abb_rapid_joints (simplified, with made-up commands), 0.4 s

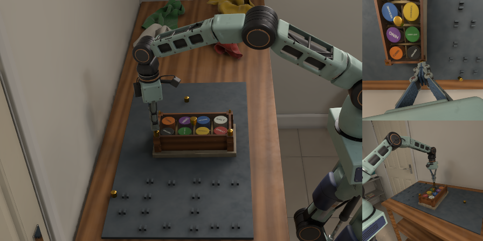R joints 5 52 -15 61 13 68 -28, 653 -139 137, 0 0 -100, -15 99 0, 0. Torso joints 388. Base. Camera 548 1333 1261, 1 -80 -60, -100 4 -7
MoveAbsJ [5.1,52.2,-15.0,61.4,12.9,67.9,-28.2], v10, fine, tool0;
g_MoveTo 0.0;
Set_torso [388.4];
Set_base [0.0,0.0,0.0];

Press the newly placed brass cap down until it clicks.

MoveAbsJ [5.2,52.6,-14.8,61.7,13.0,67.1,-28.3], v20, fine, tool0;
Set_base [-0.1,0.0,0.0];
